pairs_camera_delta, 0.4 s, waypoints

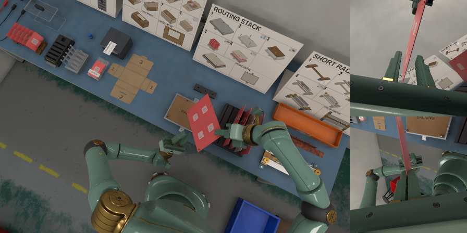R 159 59 800, -61 1 80, 77 24 59, 1. L 46 78 932, 61 -57 -56, 77 25 59, 27. Base. Camera 1101, 0 -20 -98

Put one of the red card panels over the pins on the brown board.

R: position x=+0 y=+1 z=-1 rotation rx=+0.0 ry=-0.3 rz=-0.1 grip=-1 | L: position x=+25 y=-15 z=-18 rotation rx=+0.7 ry=-0.1 rz=-0.1 | base forward=+0 left=+0 turn_left=+0.0
